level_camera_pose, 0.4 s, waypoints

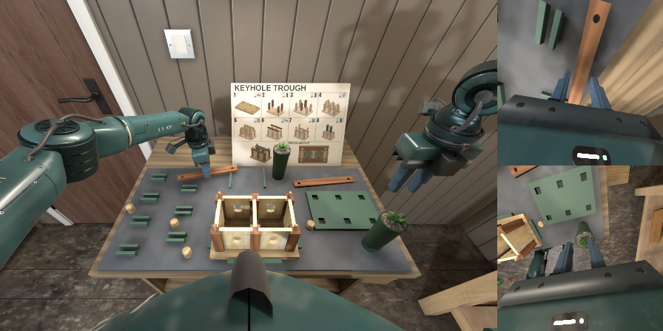R 326 327 267, 0 100 -1, 100 0 0, 28. L -148 514 493, 6 100 1, -20 1 98, 37. Base. Head 0 45. Camera 556, 0 71 71, 100 0 0
R581582317500600499600500500028 L463628373506600501480501598037 B500500500 E500500

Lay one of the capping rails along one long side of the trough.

R582582317500600500600500500028 L463632373506600501480500598037
